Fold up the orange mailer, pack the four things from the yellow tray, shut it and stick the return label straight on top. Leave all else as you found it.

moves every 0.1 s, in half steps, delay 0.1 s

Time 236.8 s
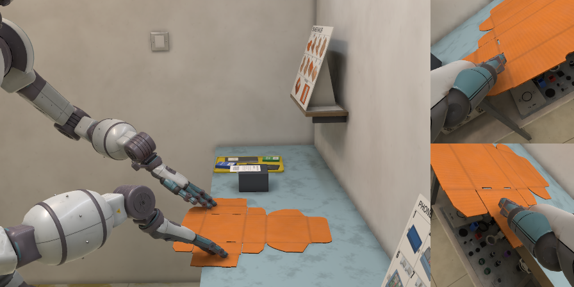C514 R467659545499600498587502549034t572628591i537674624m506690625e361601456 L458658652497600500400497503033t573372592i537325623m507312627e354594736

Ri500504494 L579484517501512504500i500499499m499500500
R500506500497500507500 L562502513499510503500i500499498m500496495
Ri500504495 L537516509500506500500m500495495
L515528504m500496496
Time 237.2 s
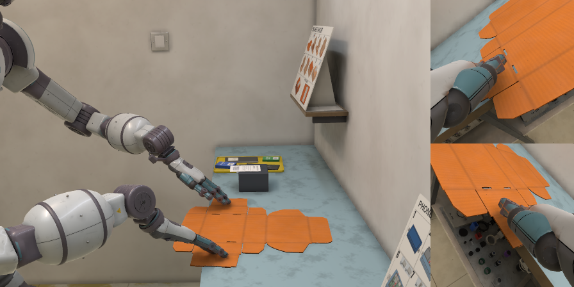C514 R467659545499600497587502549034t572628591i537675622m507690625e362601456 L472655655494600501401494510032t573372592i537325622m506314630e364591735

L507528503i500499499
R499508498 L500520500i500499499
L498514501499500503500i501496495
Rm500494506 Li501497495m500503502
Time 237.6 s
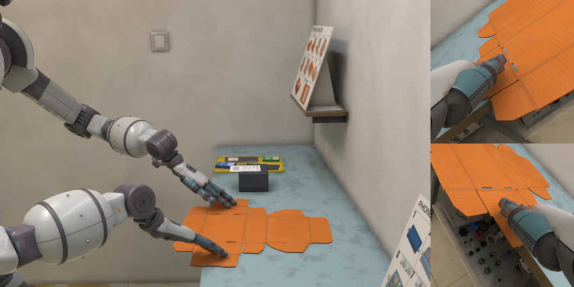C514 R467658545499600497587503549035t572628591i537677620m506690626e362601456 L474659655497600501401497511035t573372592i537325623m506308623e364592734

Li501497495m500503503
Ri500502497 Li501497495
Rm500494507 Li501497494
R499508498 L500508500i501497494
R499510498i501502497 Li501497493m499504505
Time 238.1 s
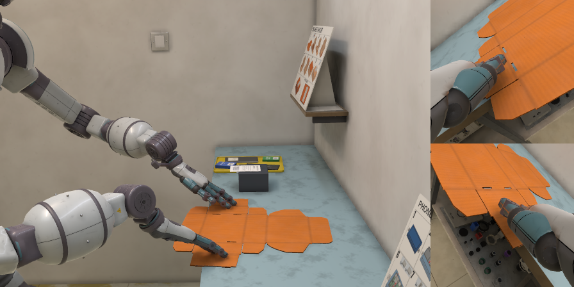C514 R467658545499600497587503549034t572628591i537676621m506690625e362601456 L474659655497600501401497511036t573372592i537324622m507308622e363592734

hold
Ri500502497 Li500499497m500505506
Ri500504495 Li500501502m500506507
Ri500504495 Li500501503m500506508
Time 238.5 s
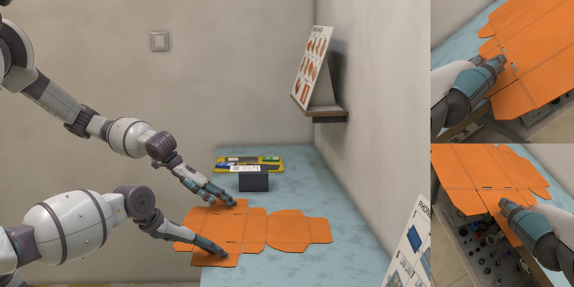C514 R467659545499600497587502549034t572628591i537675623m506690625e361601456 L474659655498600501401498511037t573372592i538321616m506308623e363593734

Lm500507508
L496508501m500507508
R502508492497496507500 L479510495500494507500m500506506
R502508484497490507500i501502497m500493508 L458510488500488507500m500507508
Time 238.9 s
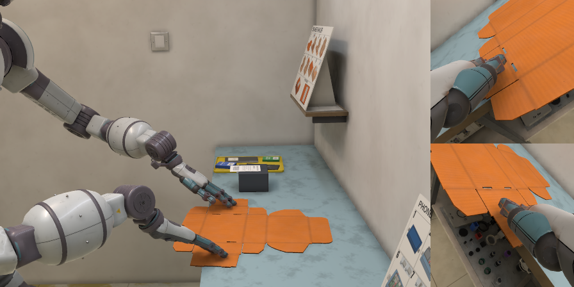C514 R467659545499600498587502549035t572628591i537677620m506690625e361601456 L474659655498600501401498511036t573372592i538322619m506309624e363593734

R500508478497486507500 L444510482500486507500
R499508481497486507500 L444508482500486507500m500509510
R499508488i500502497m500493508 L463508489
Lm500510510
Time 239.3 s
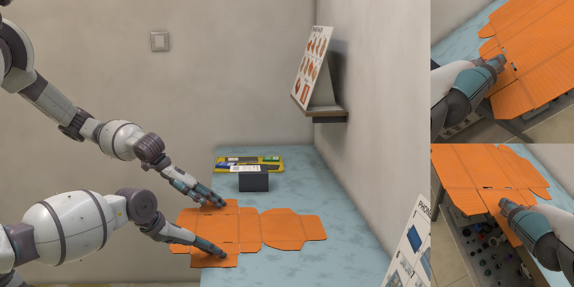C514 R467659542500600497582502557035t572628591i538676621m506690625e362597452 L464659652498600500400498502036t573372592i538323619m506308623e358595734

Ri500502497m500494507 Lm500510510
Ri500504496m500493507
R499502498 L494506499m500510511
R499466498 L488482493
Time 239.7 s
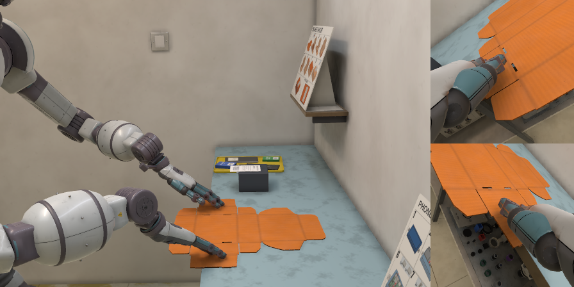C514 R467659542499600498582502557035t572628591i538677620m506690626e363596451 L464659652498600500400498502036t573372592i538323619m506310624e357596734

R508430497497498507500i500499500 L479458483m500510511
R542428494501490502500m500498501 L464460464
R574458488508480497500m500504495 L450480447m500497497e503510491
R596492485511476495500m500506494 L440500437m500492492e499520484
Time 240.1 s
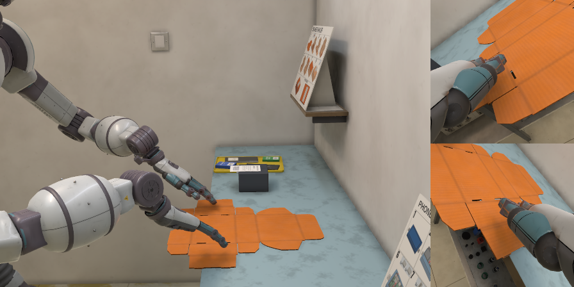C514 R472647541499600498579502561032t572628591i538677619m506684631e367592449 L458652647496600500400496502031t573372592i538323619m506319635e358595734

R606508481512474492500 L443500437m500492492
R607516483513474491500 L441500438
R607516483515474490500 L441498438501502502500
R604518483515474490500 L440500437
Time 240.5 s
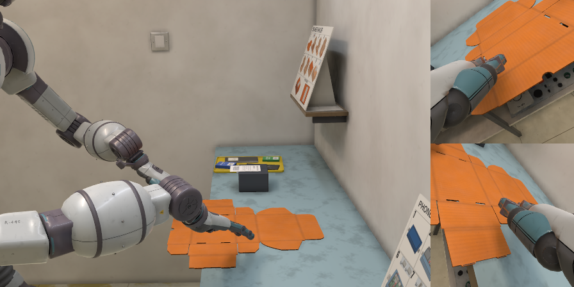C514 R494649538504600507566493575035t572628591i538677619m506690626e379591453 L446652634495600500400495501035t573372592i538323619m506310626e356600730

R606518481513474491500 L444504439
R606520481512474492500 L457522447e495528472
R607518483510474490500 L473540460
R607518483512474489500 L490540478
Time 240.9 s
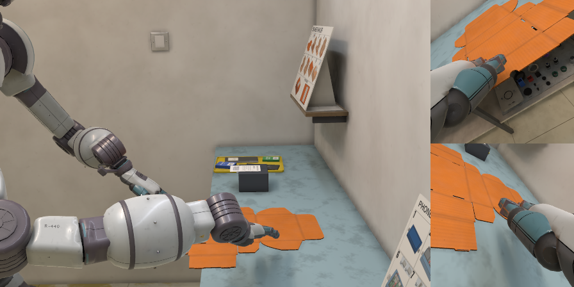C514 R516652534507598518550481584035t572628591i538677619m506690626e394595464 L436655623495600501400495502035t573372592i538323619m506310626e355607724

R602522486510474490500 L494530492
R583538502509480492500 L499522498
R558554518505486494500 L500518500m501501500
R527552530 L500512500
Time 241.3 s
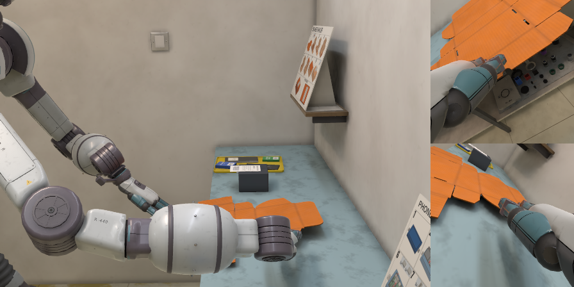C514 R535658534510595529534470589035t572628591i538677619m506690626e414595484 L435661621495600501400495502036t573372592i538323619m506310625e353609721

R511530531
R501520530 Lm500501501
R500518532 Lm500502502
R500520532
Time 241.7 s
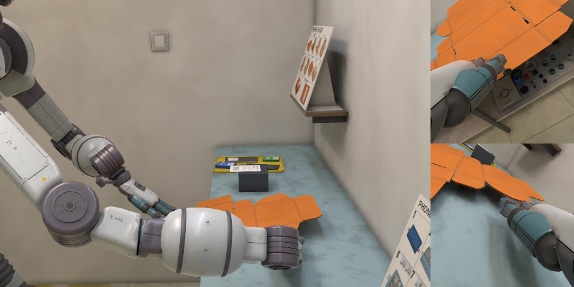C514 R537664540510595529532470590035t572628591i538677619m506689626e420596493 L435661621495600501400495502036t573372592i538323619m506310625e353610721

R500520532 Lm500502503
R499520534 Lm500502503
R500518532
R501510519 Lm500500501
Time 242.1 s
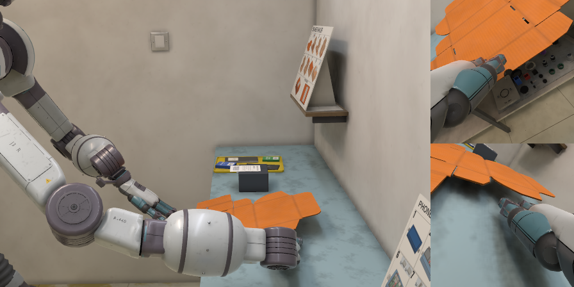C514 R537668547510595528532470590035t572628591i538677619m506689626e420598497 L435661621495600501400495502035t573372592i538323619m506312627e353610721

Lm500499500
hold
R500502500
L500498500m500500499
L502484499498500501500
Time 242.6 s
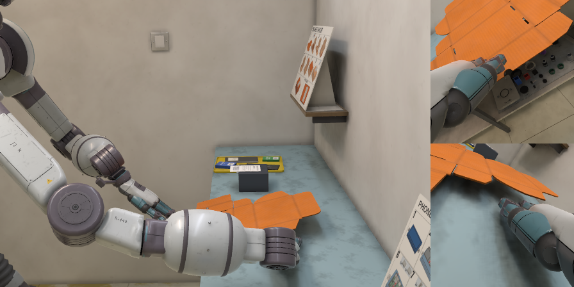C514 R538669549510595528532470590035t572628591i538677619m506690625e420598499 L435661621495600501400495502035t573372592i538323619m506311627e353610721

L509468496m500499498
L529458490498502501500
Ri500499501 L551458480m500495494e555496482
R500502500i500501500 L573468472e571500466
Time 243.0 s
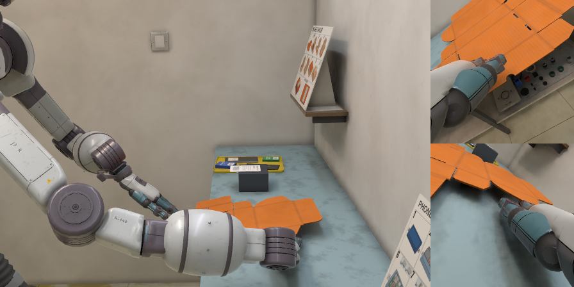C514 R537669549510595528532470590035t572628591i538677619m506690625e421598499 L437656620495600500400495503034t573372592i538323619m506314630e356609720

Ri500501500 L587478468e573504455
Rm500499501 L586492466e566506451
L575502471m500497496e553504457
L547522480
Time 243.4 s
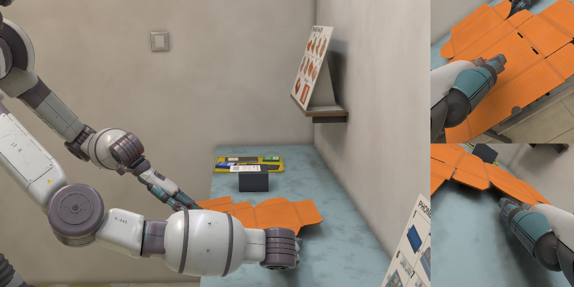C514 R538669549510595528532470590035t572628591i538678619m506690625e420598499 L454651613494600500400494503035t573372592i538323619m506311627e370610712

Ri500501498 L522536490
Ri500499500 L508544494
Ri500500499m500498502 L505540497m500499499
Ri501500500 L501530497m500501500
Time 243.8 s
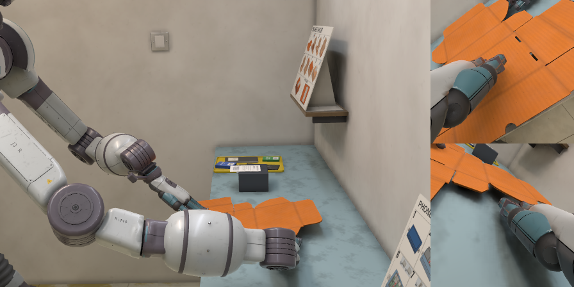C514 R537669549510595528532470590035t572628591i537677619m506690625e420598499 L460657610494600500400494503036t573372592i538323619m506309625e373612707

Ri501500500 L499518498m501501501
Lm502502502
Ri501501499 Lm502505506
Ri501501499m500499502 L498508501m503506506
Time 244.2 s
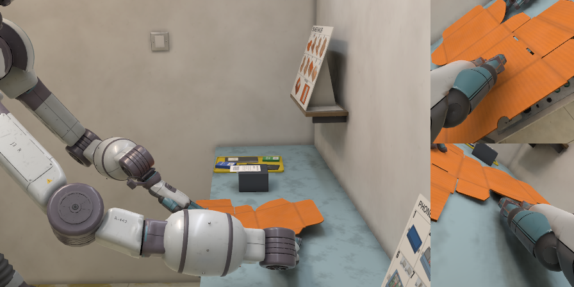C514 R537669549510595528533470590034t572628591i537676620m506690625e420598499 L461660610497600500400497503038t573372592i538323619m505306620e372613706

L498512501m503507507
Ri501501499 L498516501m503506506
L497516499m503510511
Rm501499501 L497516499m503511513
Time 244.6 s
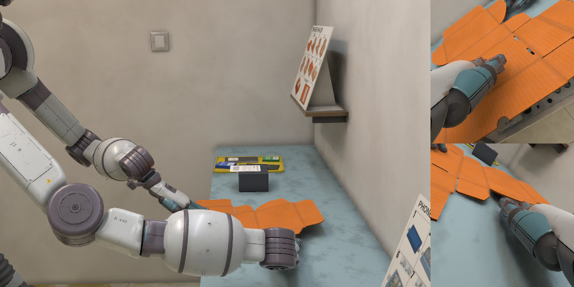C514 R537669549510595528533470590035t572628591i538677620m506690626e420598499 L461660610498600500400498502037t573372592i538322619m505307620e371613706

Li499500501m503512514
Ri500501499 L496516501
Lm504511513
Rm500498502
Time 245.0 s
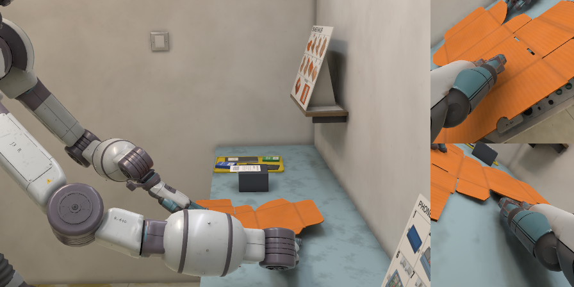C514 R537669549510595528533470590035t572628591i538677620m507690625e420598499 L461660610499600500400500502037t573372592i537322619m505307621e371613706

R501500504i501501499 Li500504504
R502500525 L496518501i500501500m503510511
R504498548499500498500 L496520501i500502501m503510512
R506494569496500498500i501502498 L496522501i501499499m504511512
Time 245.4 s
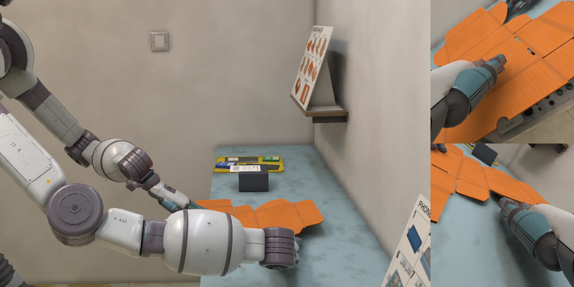C514 R537669550510595529533470589035t572628591i538677620m506689626e420598499 L462661610500600500400500502036t573372592i537323620m506308622e370613706

R506488576493500500500i501502497 Lm504512514
R502476578489500502500i500500499 Lm504514515
R498464572488500503500t499501500i500497503m500501499e510490500 L494520499i500500499m504515516
R483446546485500503500i500502497 L493520497m505515517
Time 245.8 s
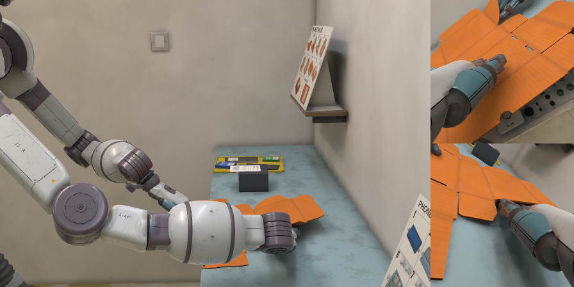C514 R538667564510596525533473591034t571628592i538677621m506688627e421600503 L462661610501600500400501502038t573372592i538322619m505306621e370614706

R466432518483498504500t500500499 L492522498i500501500m506516518
R450432500483498504500t501500500i504506491 Li500501501m507517518
R441438499485498506500t501500500i506506491 Lm508519519
R432450500487498506500i506506490 L493522497m509519519
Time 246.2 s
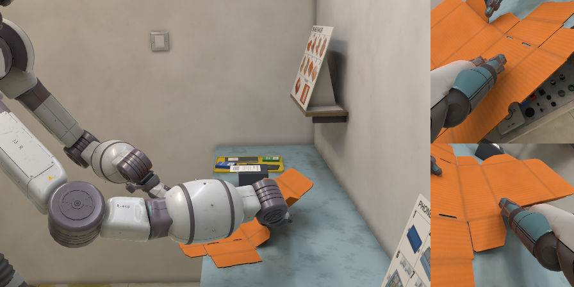C514 R532655569507599513535485593032t572628591i534673625m506689626e420597495 L462661610502600500400502501037t573372592i538323618m503306621e369614706

R426460504492496503500i507506490
R417476506496496501500t501499500i507505491 Lm510519519
R415488507t500499500i507502495 Lm511520519
R414506508t499500500i507501497 Lm512521520
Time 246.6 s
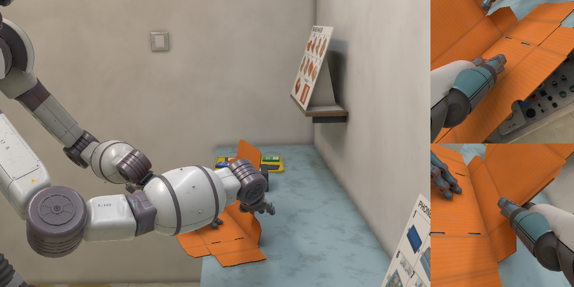C514 R517647568504600507536492593035t574628592i535678617m506689626e413596483 L462661610503600500400503500036t573372592i538323619m503308622e369614706

R416520508i506501497e454506457 Lm512521520
R419534509t502500500i506502498 Lm512520519
R427544513t501500500 Lm513520519
R452536515t498501500 Lm515519517
